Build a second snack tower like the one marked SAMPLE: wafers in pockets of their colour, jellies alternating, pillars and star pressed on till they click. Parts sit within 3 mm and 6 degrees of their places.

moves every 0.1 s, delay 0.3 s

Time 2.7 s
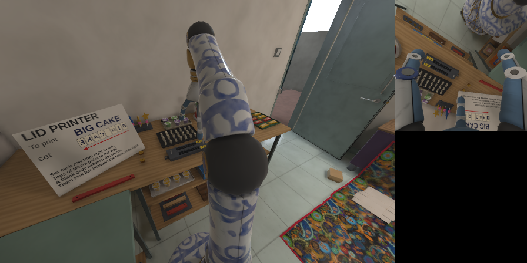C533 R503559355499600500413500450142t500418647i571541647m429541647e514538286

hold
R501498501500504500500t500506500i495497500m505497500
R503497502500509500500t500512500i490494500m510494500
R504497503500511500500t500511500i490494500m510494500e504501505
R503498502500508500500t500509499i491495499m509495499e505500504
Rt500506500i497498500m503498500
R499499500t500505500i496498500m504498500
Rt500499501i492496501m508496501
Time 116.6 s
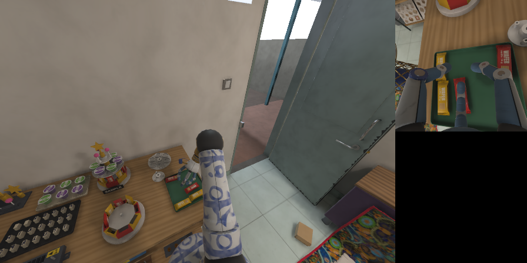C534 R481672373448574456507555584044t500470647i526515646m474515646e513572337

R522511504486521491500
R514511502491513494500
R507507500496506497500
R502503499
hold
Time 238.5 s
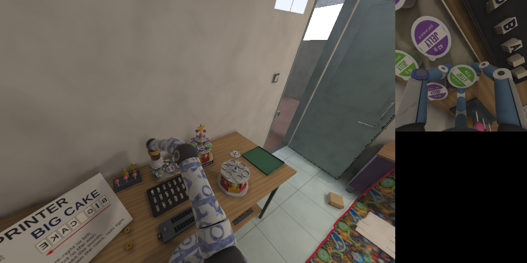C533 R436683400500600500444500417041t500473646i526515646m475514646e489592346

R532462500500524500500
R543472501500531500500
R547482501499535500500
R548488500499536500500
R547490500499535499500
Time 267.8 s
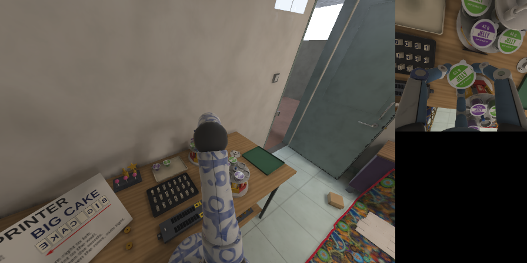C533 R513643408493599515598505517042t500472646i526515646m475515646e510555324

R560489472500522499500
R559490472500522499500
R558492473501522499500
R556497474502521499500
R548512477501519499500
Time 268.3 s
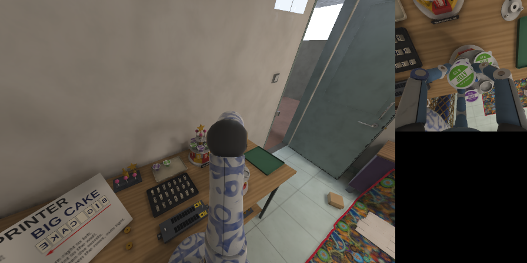C533 R545638392500599517597504475042t500472646i526515646m475515646e518547313

R537526481501515499500
R521528490500508499500
R508522496500503499500
R502512499
hold
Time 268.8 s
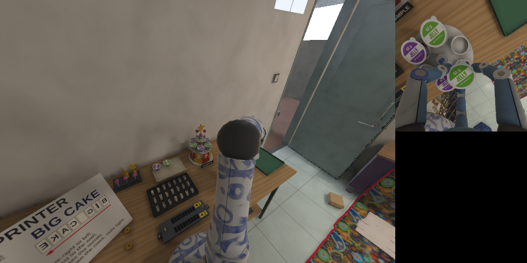C533 R571644380507598518583505445042t500472646i526515646m475515646e524546310

hold
hold
R499504500500500501500
R500508499
R500509499
R500508499
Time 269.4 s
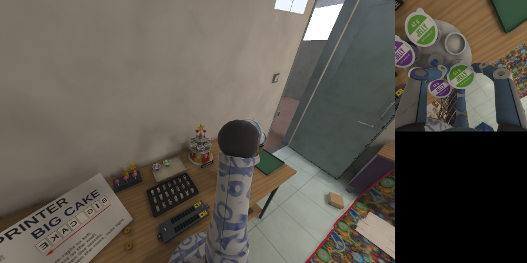C533 R572648380508598518582504444042t500472646i526515646m475515646e525547312

R500507500
R500505501
R500503500
hold
R500500500
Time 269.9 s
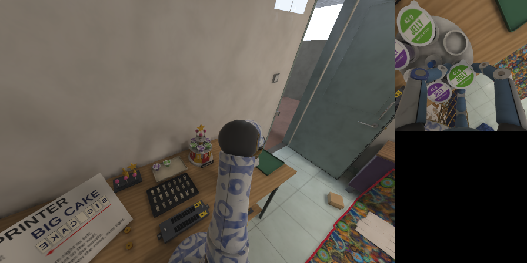C533 R572653380507598518582505444042t500472646i526515646m475515646e525548314

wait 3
R500500500t500504499i495497499m505497498
Rt500501500i499500500m501500500
Rt500499500i501500500m499500500
Rt500498500i501501500m499501500
Rt500498500i502501500m498501500
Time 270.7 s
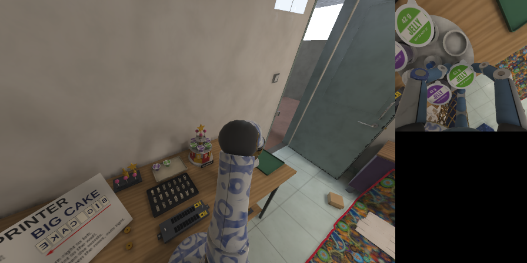C533 R572654380507598518582505444042t500472646i526515646m475515646e526549315

Rt500497500i502501500m498501500
Rt500493500i506503500m494503500
Ri504502500
Rt500495500
Ri501500500
Ri501500500
hold
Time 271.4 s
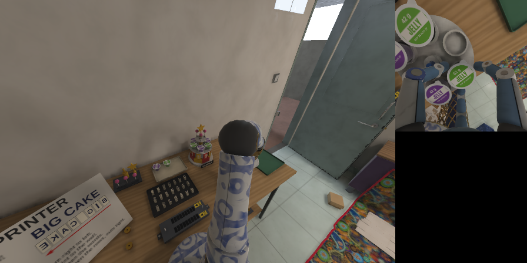C533 R572654380507598518582505444056t500464647i531518646m469518646e526549315

hold
R500493500
R499485500
R497473501
R492464502500499501500
R475469506500496501500
R457481511499494500500
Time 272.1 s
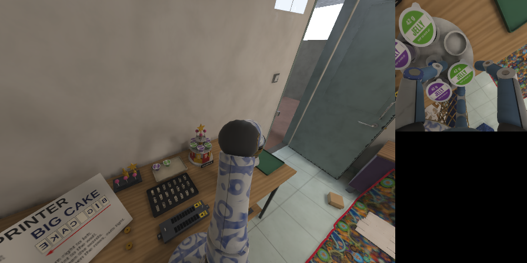C533 R571651380507598518582505444060t500462647i533519646m467519646e525548313

R445497514498493500500
R440509514498493501500
R440515514499493501500
R440516515499492501500
R440516515499492501500
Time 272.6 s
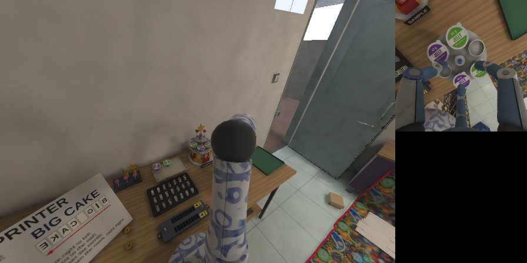C533 R555639384505598518587505450060t500462647i533519646m467519646e519544307

R440516514499492501500
R440516514499493502500
R440517514499493502500
R440516514500492501500
R440516514500492501500
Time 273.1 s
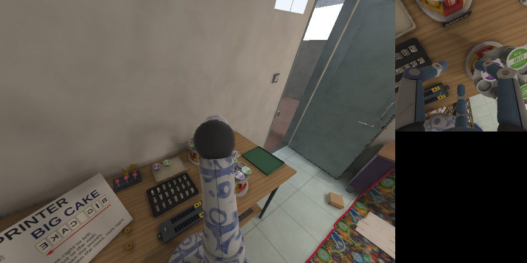C533 R522647392502599515593504463060t500462647i533519646m467519646e509547312

R441516514500492502500
R441516514500492502500
R441516514500493501500
R440516515500493501500
R440516515500492502500
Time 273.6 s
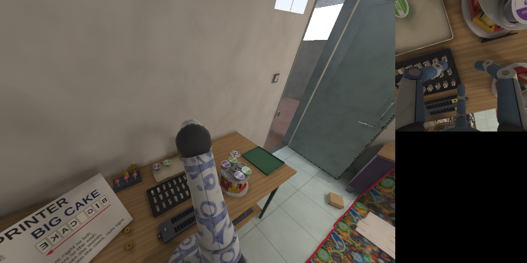C533 R489656400498599513597506476060t500462647i533519646m467519646e497555320

R440516515500492502500
R441516515500493502500
R441517514500492502500
R443518514501492502500
R449519513501494502500
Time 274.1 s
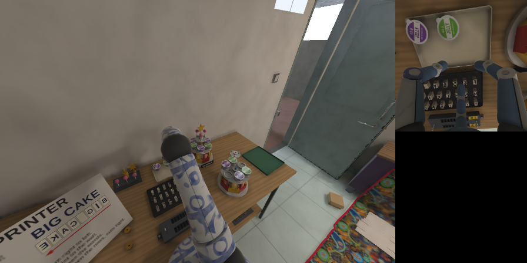C533 R456665407494599511599507490060t500462647i533519646m467519646e483571330

R464518510501496502500
R480515506501497502500
R492508503
hold
hold
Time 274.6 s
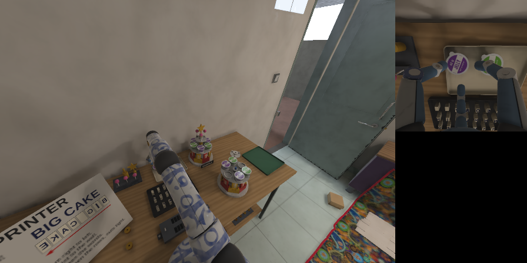C533 R429675413492599510600508502060t500462647i533519646m467519646e472595338

hold
hold
R500512500500501500500
R501522499500502500500t500503500i498499500m502499500
R501517499t500505500i496498500m504498500
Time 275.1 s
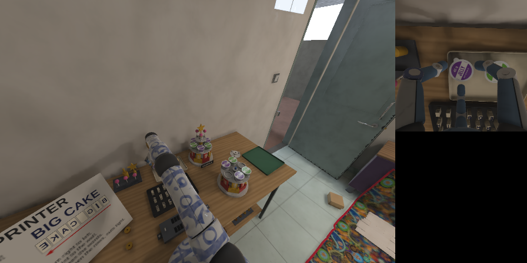C533 R426677414490599510599510504060t500462647i533519646m467519646e471598339

Rt500505500
Rt500505500i496498500m504498500
Rt500505500i496498500m504498500
Rt500505500i496498500m504498500
Rt500505500i496498500m504498500
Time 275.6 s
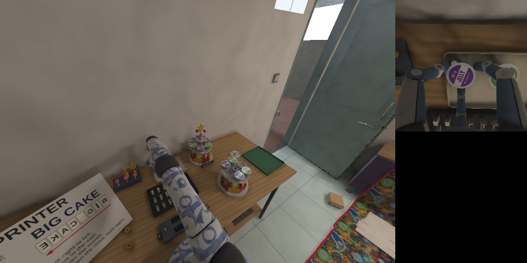C533 R426683414490599510600510502052t500466647i530517646m470517646e471601339

Rt500501500i501500500m504498500
Rt500502499i498498499m502499499
R500500500t500505498i493496498m505496498
Rt500509497i488493496m509494496
Rt500510497i488493496m510494496
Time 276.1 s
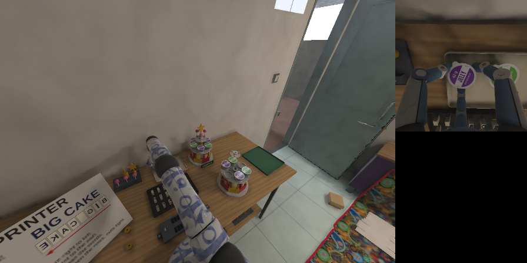C533 R426683414490599510600510502044t500471647i527516647m475515647e471600339

Rt500509497
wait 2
R500493500
R501485500
R508470499500502500500
R518459498500505500500
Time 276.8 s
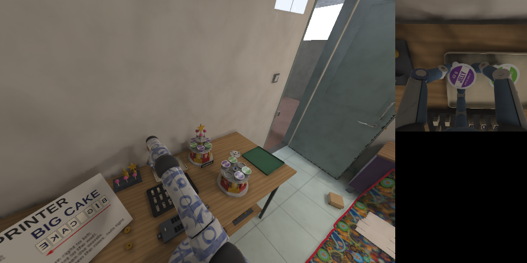C533 R426683414490599510600510502041t500473646i525515646m475514646e471601339

R534461496499508500500
R548469494499511499500
R557477492499513499500
R560482492499513499500e527463489
R561485492498513499500
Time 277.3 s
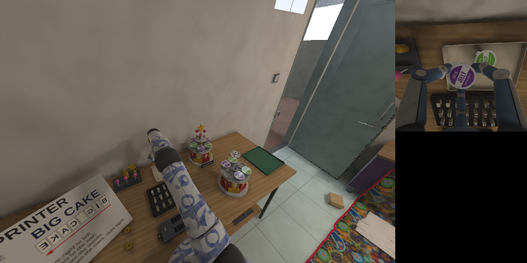C533 R434668413491599511599510495041t500473646i525515646m475514646e475586336

R562485492498514499500
R562485492498515499500
R561485492499514499500
R561486492499514499500
R562485492499514499500
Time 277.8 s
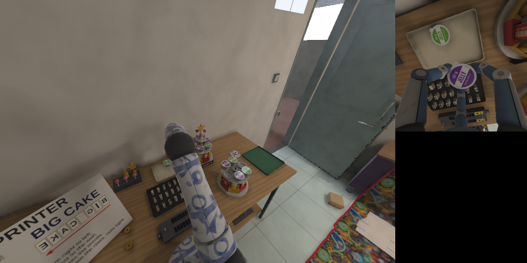C533 R466657409494599512595509471041t500473646i525515646m475514646e488566328

R561485493499514499500
R561486493499514499500
R561486492499514499500
R561485492500514499500
R561485492500514499500
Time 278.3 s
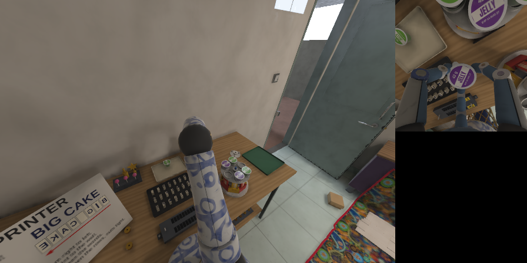C533 R500650405497599512584509447041t500473646i525515646m475514646e500556323

R560485492500513499500i490492496m511495496
R560486492500513499500
R561486492500514499500
R560488493500514499500
R558494493500514499500
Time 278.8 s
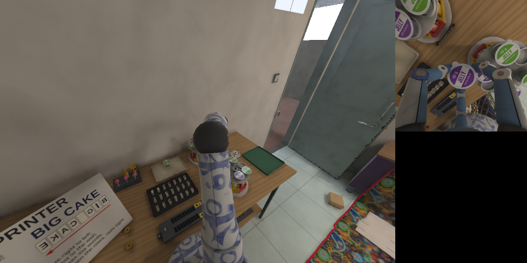C533 R533642400501599512568508427041t500473646i525515646m475515646e510552320

R550510493500512499500
R539524495500509499500
R523527497
R509521498501502500500
R501511499
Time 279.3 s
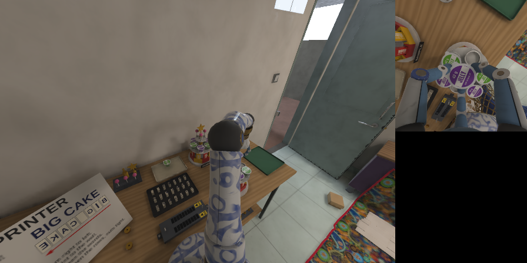C533 R564639396505599511547508412041t500473646i526515646m476515646e520554323

R500503500500500499500
hold
Ri489494496m510495497
R499500499
R499504499501500500500
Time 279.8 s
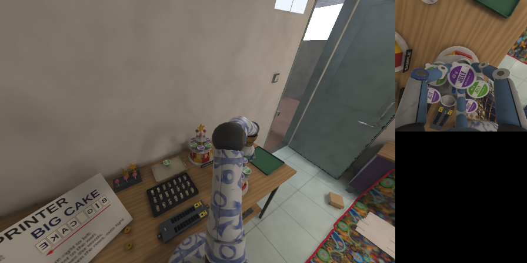C533 R570648396505599512543508410041t500473646i526515646m476515646e523557327

R499507499502500500500
R500508500
R500508499
R500507500
R500505500
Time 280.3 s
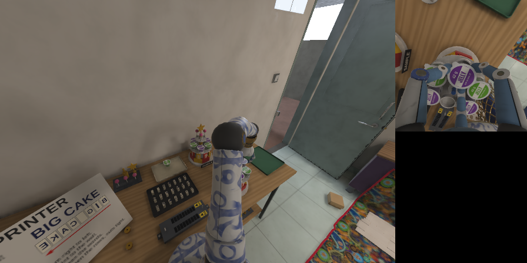C533 R570650395506599513543509410041t500473646i525515646m476515646e523557327

R500503500
R500501500
hold
R500500500
hold
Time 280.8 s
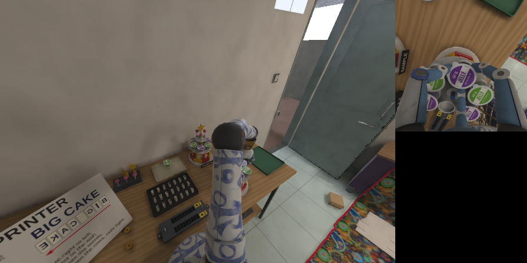C533 R570653395506599513543509410041t500473646i525515646m476515646e523558328

hold
Rt500506498i492495497m507496497
Rt500502499i497498499m503498499
Rt500499500i501500500m499500500
Rt500499500i501501500m499501500
Rt500498500i501501500m498501500
Rt500498500i502501500m498501500
Rt500494500i505502500m495503500
Rt500492500i506503500m494503500
Ri504502500
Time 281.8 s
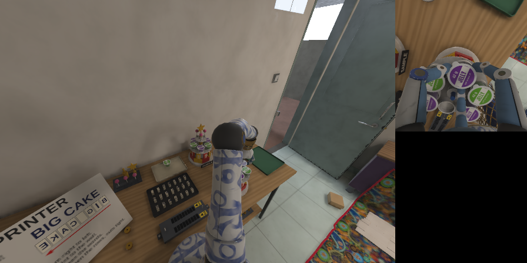C533 R570653395506599513543509410046t500470646i527516647m474516646e523558328

hold
hold
hold
R500494500
R499485500
R497473501500499500500
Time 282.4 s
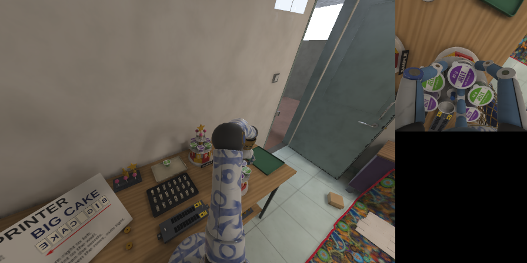C533 R570653395506599513543509410060t500462647i533519647m468519646e523558328

R493464502500496500500
R477466505499489499500
R460475509499482499500
R447490513498476499500
R442502514498474498500
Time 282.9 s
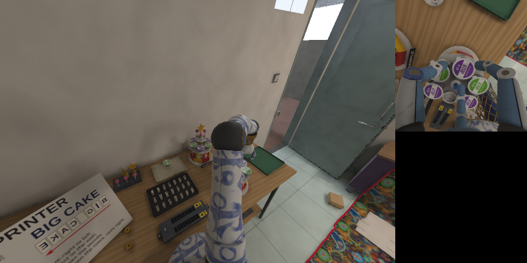C533 R569643396506599514545510411060t500462647i533519647m467519646e522555324

R439509514499473498500
R439510513499473498500
R440510513499473499500
R440509514499472499500
R441509514500472499500
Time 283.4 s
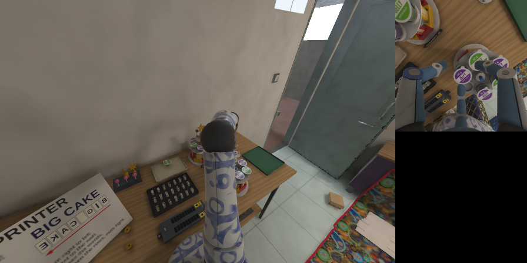C533 R541638402503599513579505439060t500462647i533519647m467519646e513552321

R441510513500473499500
R440510514500473499500
R440509514501473498500
R440509513501473498500
R439510513501473499500
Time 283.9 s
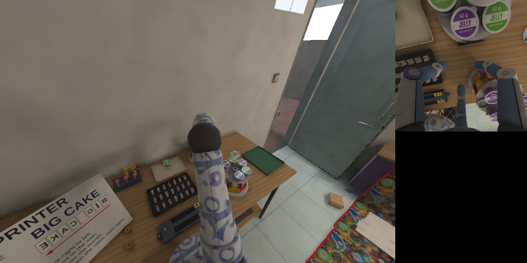C533 R508644409500599513599501486060t500462647i533519647m467519646e504556325

R440510514501473499500
R441510514501473499500
R441511514501473499500
R443515513501474499500
R451524511501478499500
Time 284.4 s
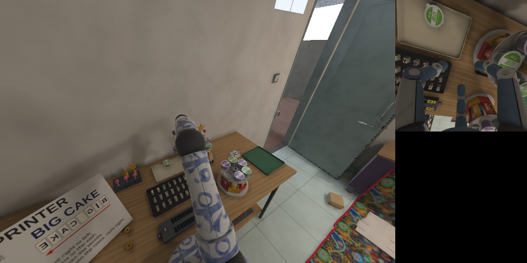C533 R475649417498599513593497537060t500462647i533519647m467519646e494567332

R460534509502482500500
R474542507502488500500
R486545504501493500500
R495536502
R500525500
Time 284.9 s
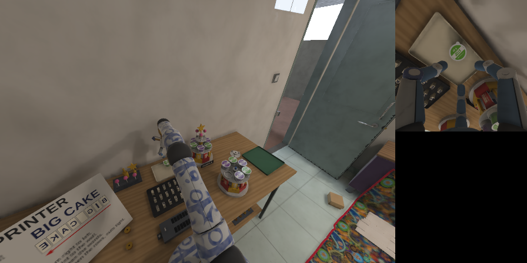C533 R447660423495599512568494573060t500462647i533519647m467519646e483589342

R501512500
hold
hold
hold
R501512499500500501500
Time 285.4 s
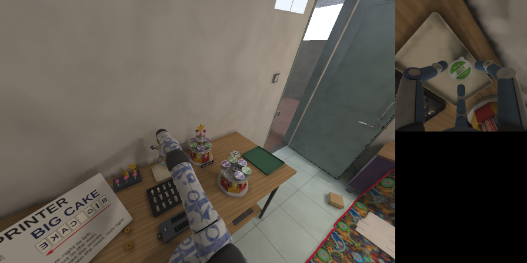C533 R443676424495599512563494577060t500462647i533519647m467519646e480598344

R502522499t500503500i498499500m502499500
R502517500t500505500i496497500m504498500
Ri496497500
Rt500505500i496497500m504498500
Rt500505500i495498500m504498500
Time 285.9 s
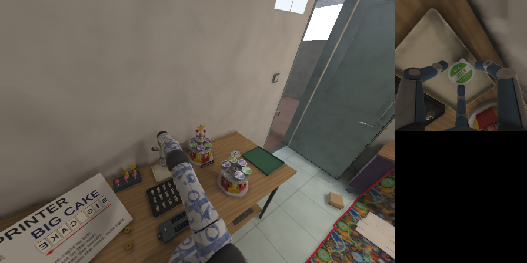C533 R444681424494599512564494577059t500463647i533519647m468519646e480600345

Rt500505500i495498500m504498500
Rt500505500i495498500m503498500
Rt500499500i500499500m503498500
Rt500502499i497498498m502498499
Rt500506498i493495497m506496498
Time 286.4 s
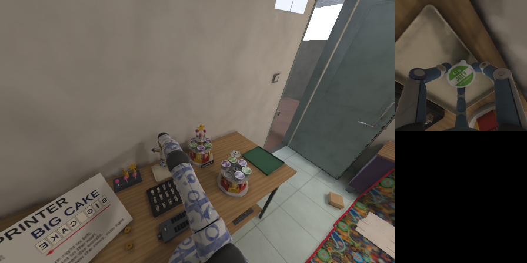C533 R444683424494599513564494577045t500470647i526516647m474516646e480600345

Rt500510497i488493496m509495497
Rt500510497i489493496m510494496
hold
hold
R500493500
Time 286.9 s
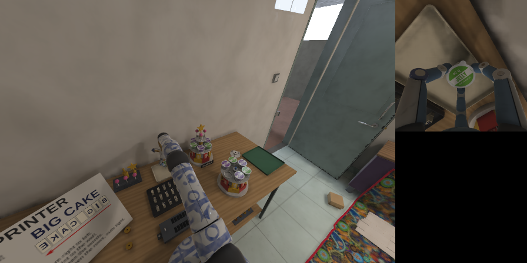C533 R444683424494599513564494577042t500471647i525515646m475515646e480600345

R502485499500501500500
R513472493500506500500
R527462487499511500500
R542463481498517501500
R551471477498521500500e524448480
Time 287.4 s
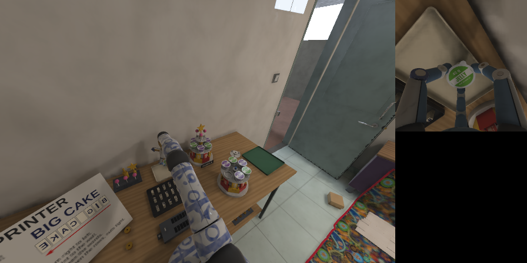C533 R444680424494599513564494577041t500472647i524515646m475514646e481598344

R556476475498523500500e524453478
R558477474497524500500
R558477474497525499500
R557478474497525499500
R557478474498524499500
